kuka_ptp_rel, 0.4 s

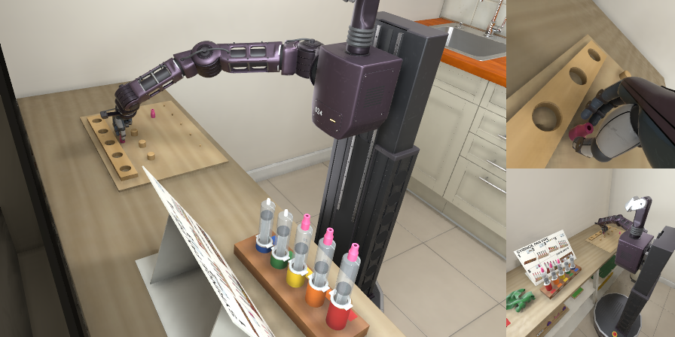R joints 88 39 -128 41 79 -67 103, 575 -484 37, 0 0 -100, 0 -100 0, 22, tips 13 23 104, 20 57 105, 6 57 105, -8 34 55, -18 33 50. Torso joints 632. Base. Camera 868 779 765, -46 -69 -56, -86 51 6

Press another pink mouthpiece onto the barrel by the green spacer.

PTP_REL {A1 -1.58, A2 -0.71, A3 0.50, A4 -1.68, A5 0.12, A6 0.78, A7 -0.25}
GRIP(0.0)
SET_thumb({thumb_x 0.2, thumb_y 8.7, thumb_z -0.1})
SET_index({index_x 0.1, index_y -8.8, index_z 0.5})
SET_middle({middle_x -0.6, middle_y -10.1, middle_z 0.0})
